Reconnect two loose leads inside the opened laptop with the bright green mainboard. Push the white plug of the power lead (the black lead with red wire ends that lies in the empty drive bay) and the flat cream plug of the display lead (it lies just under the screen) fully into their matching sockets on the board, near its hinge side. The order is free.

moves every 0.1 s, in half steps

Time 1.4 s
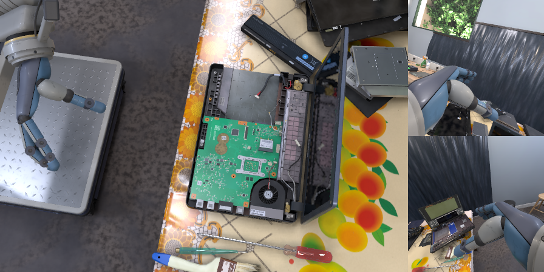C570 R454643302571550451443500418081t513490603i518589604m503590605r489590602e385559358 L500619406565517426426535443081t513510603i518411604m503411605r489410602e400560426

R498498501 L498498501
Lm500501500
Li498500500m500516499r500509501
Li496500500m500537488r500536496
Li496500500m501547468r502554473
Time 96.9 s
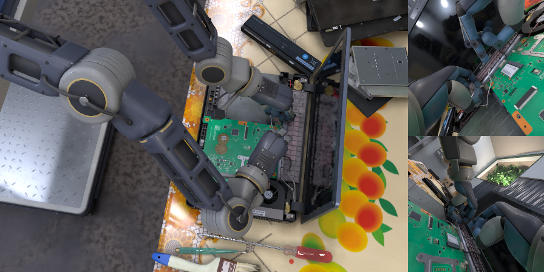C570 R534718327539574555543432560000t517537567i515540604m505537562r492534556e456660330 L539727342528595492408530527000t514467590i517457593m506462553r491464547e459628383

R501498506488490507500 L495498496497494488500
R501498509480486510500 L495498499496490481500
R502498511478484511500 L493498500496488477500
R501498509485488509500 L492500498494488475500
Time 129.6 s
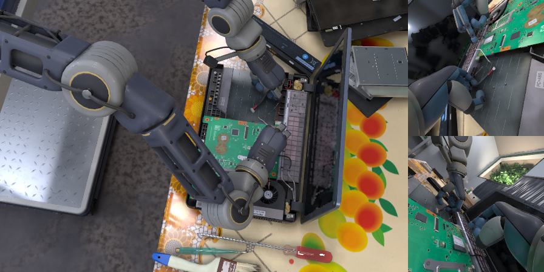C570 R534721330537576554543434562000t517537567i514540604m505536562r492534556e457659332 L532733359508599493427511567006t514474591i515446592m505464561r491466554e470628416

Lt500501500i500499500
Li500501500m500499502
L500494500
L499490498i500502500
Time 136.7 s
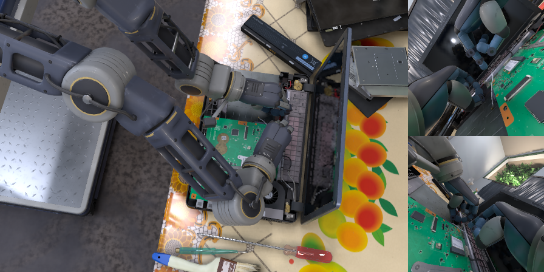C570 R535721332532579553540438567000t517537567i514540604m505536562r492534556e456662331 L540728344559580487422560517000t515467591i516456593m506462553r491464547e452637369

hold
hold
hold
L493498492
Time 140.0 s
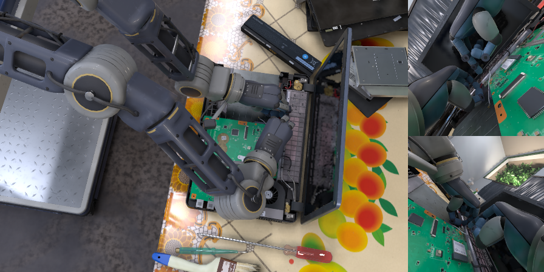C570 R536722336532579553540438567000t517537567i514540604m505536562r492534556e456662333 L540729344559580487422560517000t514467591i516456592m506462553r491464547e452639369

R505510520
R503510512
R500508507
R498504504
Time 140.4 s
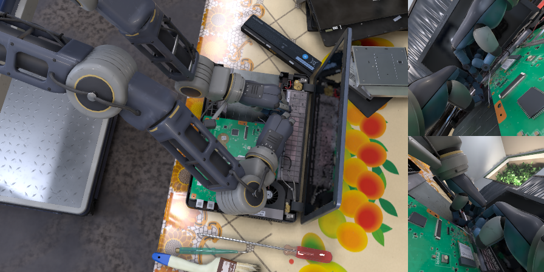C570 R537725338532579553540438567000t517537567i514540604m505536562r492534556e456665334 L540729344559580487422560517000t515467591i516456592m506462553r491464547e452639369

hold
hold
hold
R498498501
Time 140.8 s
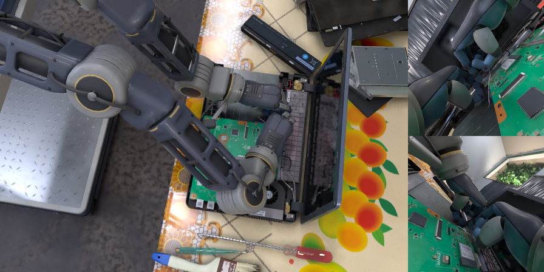C570 R537725338532579553540438567000t517537567i514540604m505536562r492534556e456665334 L540729344559580487422560517000t514467591i516456592m506462553r491464547e452639369

R498500501
R497502499
R497502499
R498502501
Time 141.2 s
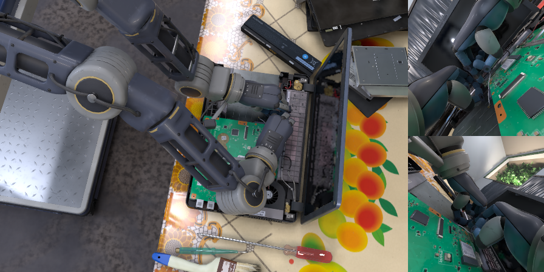C570 R537726338532579553540438568000t517537567i514540605m505536562r492534556e456665333 L540729344559580487422560517000t514467591i516456592m506462553r491464547e452639369

hold
hold
hold
R497500499
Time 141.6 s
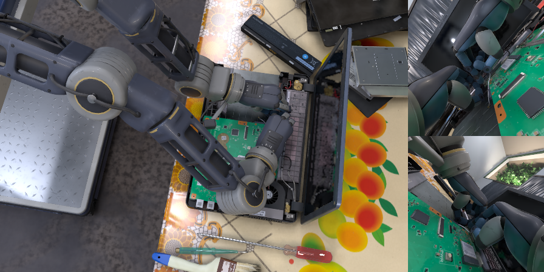C570 R537726338532579553540438567000t517537567i514540605m505536562r492534556e456666333 L540729344559580487422560517000t514467591i516456592m506462553r491464547e452639369

R498502501
R498502501
Ri500499500
R497500499
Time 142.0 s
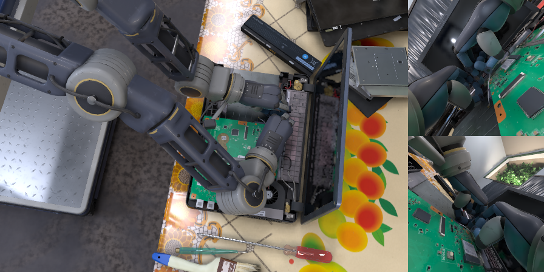C570 R537726338532579553540438567000t517537567i514540605m505536562r492534556e456666333 L540729344559580487422560517000t514467591i516456592m506462553r491464547e452639369

R498502501
hold
hold
hold
L496496493
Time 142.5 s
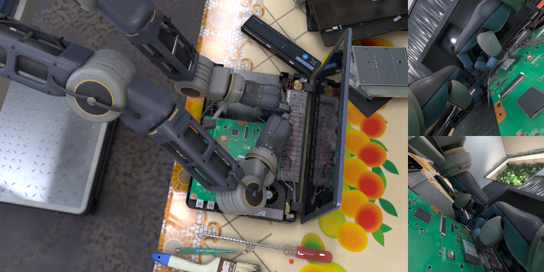C570 R537727338532579553540438567000t517537567i514540605m505536562r492534556e456667333 L540729344559580487422560517000t514467591i516456592m506462553r491464547e452639369

R496502500
L494496494
R496502500
R494502501
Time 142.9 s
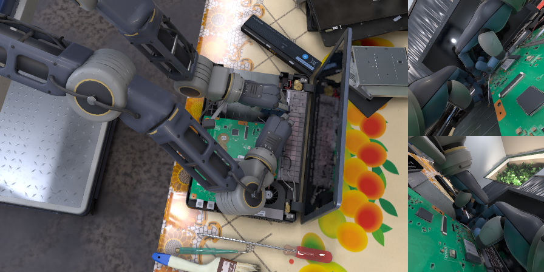C570 R537727338532579553540438567000t517537567i514541605m505536562r492534556e456667333 L540729344559580487422560517000t514465590i516458592m506462553r491464547e452638369

Ri500498499 L496498493
hold
hold
Ri500498499
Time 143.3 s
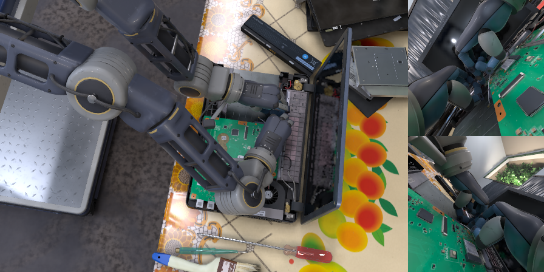C570 R537727338532579553540438567000t517537567i514540604m505536562r492534556e456666333 L540729344559580487422560517000t514465590i516458592m506462553r491464547e452638369

R497502502 Lt502493496
hold
R497504502
R498506501
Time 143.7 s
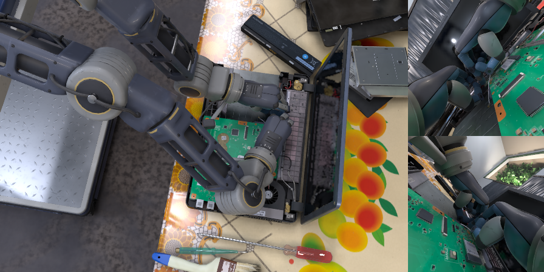C570 R537727338532578553540438567000t517537567i515540604m505536562r492534556e456666333 L540729344559580487422560517000t514465590i516458592m506462553r491464547e452638369

R498506501
R498508501
hold
hold
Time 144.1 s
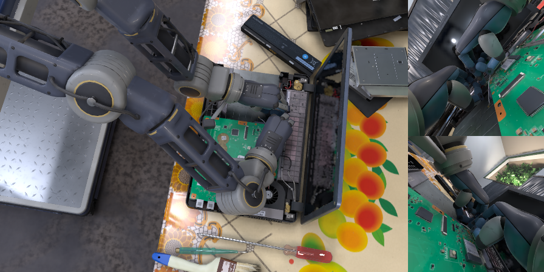C570 R537727338532578553540438567000t517537567i515540604m505536562r492534556e455667333 L540729344559580487422560517000t514465590i516458592m506462553r491464547e452638369

R496504500
R496502500
R498498501
R498492501
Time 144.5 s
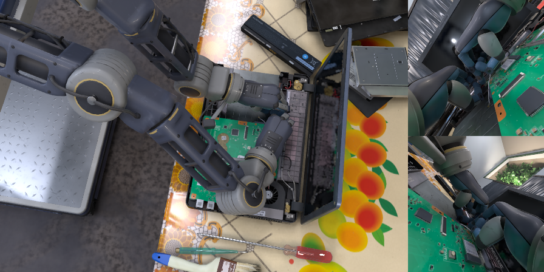C570 R537727338532579553540438567000t517537567i515539604m505536562r492534556e456667333 L540729344559580487422560517000t514465590i516458592m506462553r491464547e452638369

R498490501
R500488500
R500490500i500500501
hold
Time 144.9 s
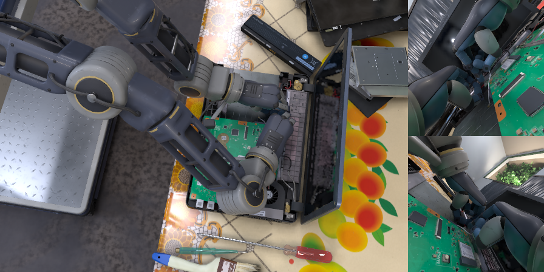C570 R537725338532579553540438567000t517537568i515537604m505536562r492534556e456665333 L540729344559580487422560517000t514465590i516458592m506462553r491464547e452638369

Ri500501501
Ri499503501
hold
R499498503
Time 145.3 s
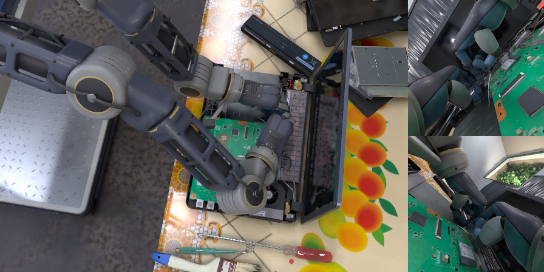C570 R537725338532579553540438568000t517537567i515538604m505536562r492534556e456665333 L540729344559580487422560517000t514465590i516458592m506462553r491464547e452638369

R502498503
R502500503
hold
R498502501
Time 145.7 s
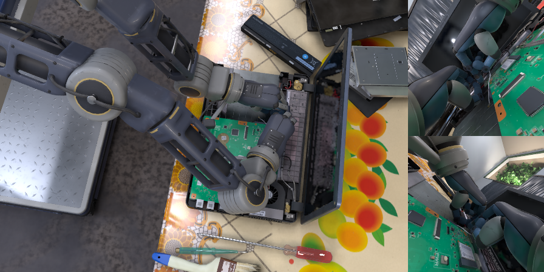C570 R538725338532579553540438568000t517537567i515538604m505536562r492534556e456666333 L540729344559580487422560517000t514465590i516458592m506462553r491464547e452638369

R498504501
R498506501
R497504499
R497502499
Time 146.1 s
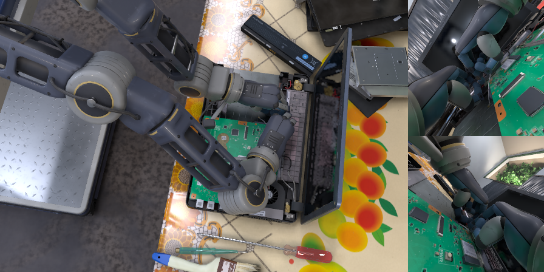C570 R538727338532579553540438567000t517537567i515539604m505536562r492534556e455668333 L540729344559580487422560517000t514465590i516458592m506462553r491464547e452638369

R498502501
R498502501i500502501
hold
Ri500503501
hold
Li502508495
Ri499501500 L494498494t501497498i501504497m500500502r500501502
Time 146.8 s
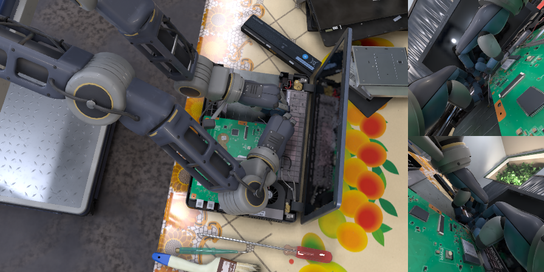C570 R538727338532579553540438567000t517537567i515540605m505536562r492534556e455668332 L540729344559580487422560517000t514465590i516458592m506462553r491464547e452638369

L495498496t501503500i500497499m500501503r500501504
L496498498t501508501i499491500m500501508r501503506
Ri499503501 Lt500506501i499493500m500501505r500502506
L497496499t500506501i499491501r500501505
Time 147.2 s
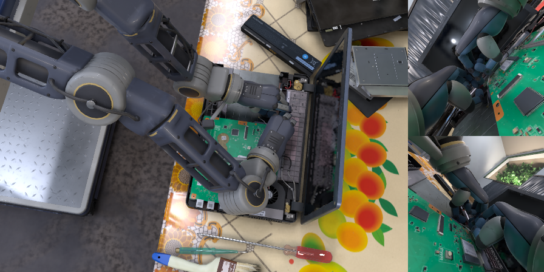C570 R538727338532579553540438567000t517537567i514540605m505536562r492534556e455668332 L539729343559580487422560517001t515471590i515450592m506463559r492467554e452638369

R497502502 Li499496500m500500502
Li500499500
Lm500500503
hold
Ri499500500
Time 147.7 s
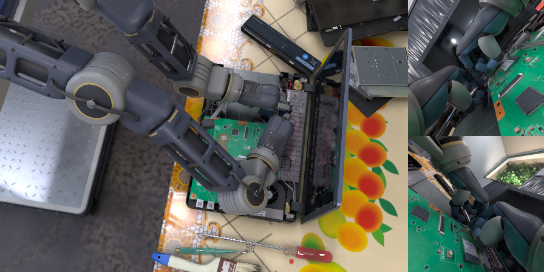C570 R538727338532579553540438567000t517537567i514541605m505536562r492534556e455668332 L539729344559580487422560517005t515473591i515448592m506463562r491467556e452638369

hold
Ri500499500
hold
L497496502
R497504502 L495494503
R497506502 L492488507
L489486509
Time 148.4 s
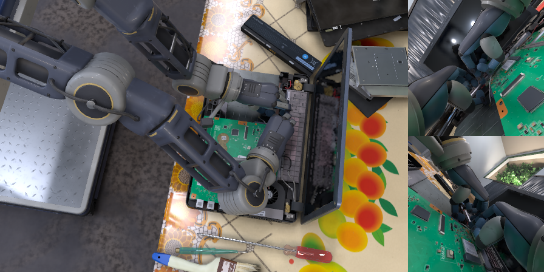C570 R538727338532578553540438567000t517537567i514541605m505536562r492534556e455668332 L538728344558580487422560517005t515473591i515448592m506463563r491467556e451636369

L483484510501500506500t500497499i500503499m500500499r500500499
Ri500499499 L477484509503500512500t500495500i500505500m499500500r500499500
R497502502i500498499 L474486504504500519500
R497500502 L472492500506500525500t500499500i500501500
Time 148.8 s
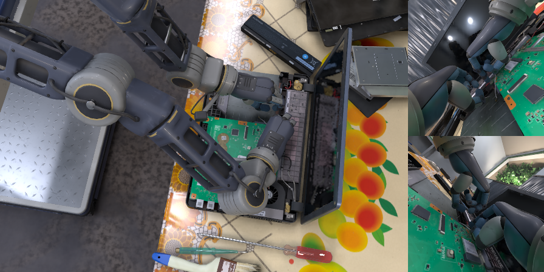C570 R538727338532578553540438567000t517537567i514542605m505536562r492534556e455668332 L534726346552585489417553518000t515469591i515452592m505464562r491466555e450629370

R497494502 L473498498506500529500t500499499i500502499
R495486499i500497499 L475502497507500531500t500499500i500501500r500501500
R490476492 L481502495506500525500t500498499i500503499
R485466483i500497499 L485498495503500517500t500496498i501506498m500500498r500500497
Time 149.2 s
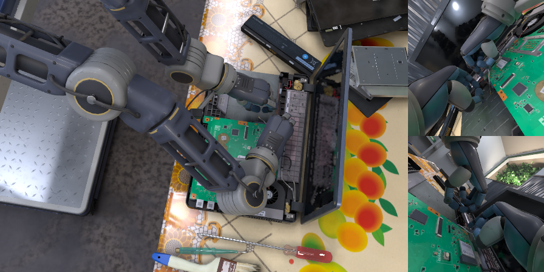C570 R537725337532579553540438567000t517537567i515539604m505536562r492534556e456665333 L529726345534594493408534520000t515468590i515453591m505464562r491466556e449622371

R477464474502504499500i500499500 Lt500499499i500501499m501500500r500500499
R473466463503508498500 Lt500501501i500499501m500500501r500500501
R468468451507512496500i500502501 L498498501r500500502
R466472448506512494500 Lt500501501
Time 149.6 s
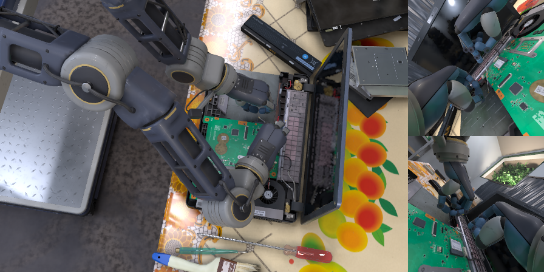C570 R532718329536577553543436563000t517537567i515539604m505536562r492534556e457655333 L528726345530595493407531520000t515468590i516454591m505464562r491466555e449622371

R473478458504510495500
R481484472503508498500
R490492487
R496496498502502499500
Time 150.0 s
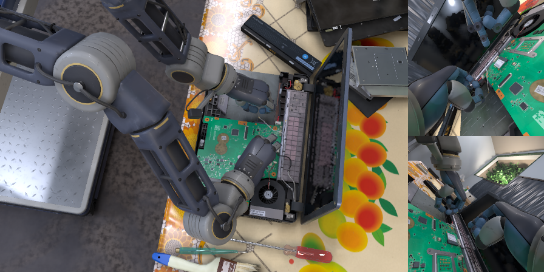C570 R528715323541574553545433559000t517537567i515540605m505536562r492534556e457651331 L528726345530595493407531520000t515468590i516454592m505464563r491466556e449622371

hold
hold
L497504499500508504500
R498498501 L496510498501514506500
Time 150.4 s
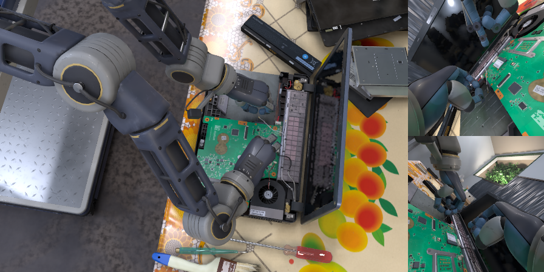C570 R528714323541574553545433558000t517537567i515540605m505536562r492534556e457651331 L527727345529595493407530523000t515468590i516454592m505464563r491466556e449622372

L495514499502520508500
L492516495503524510500
L495516499502520508500
L497514499501512506500
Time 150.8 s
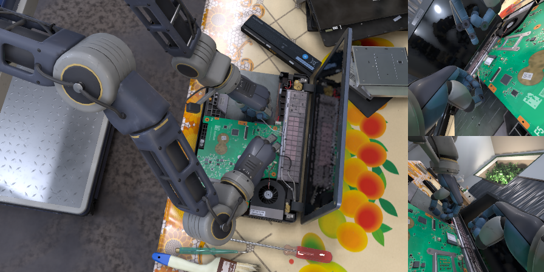C570 R528715323541574553545433559000t517537567i515540605m505536562r492534556e457651331 L526731344522597491410524537000t515468590i516454592m505464563r491466556e455622379

L497510499
L497506499
hold
hold
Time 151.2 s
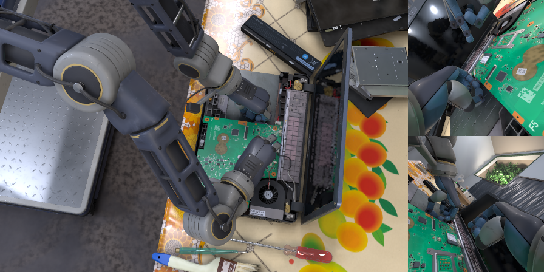C570 R528715323541574553545433559000t517537567i515540605m505536562r492534556e457651331 L526732344520597491410522538000t515468590i516454592m505464563r491466556e456624379

hold
L501500502
L503502501
L509502499
L514500501
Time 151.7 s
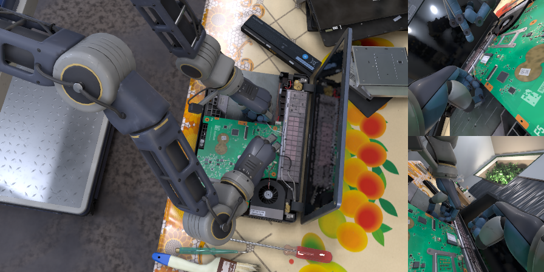C570 R528715323541574553545433559000t517537567i515540605m505536562r492534556e457651331 L528733343520597491410522538000t515468590i516454592m505464563r491466556e456625380

L515500502
L514500503
L514500503
L512500504
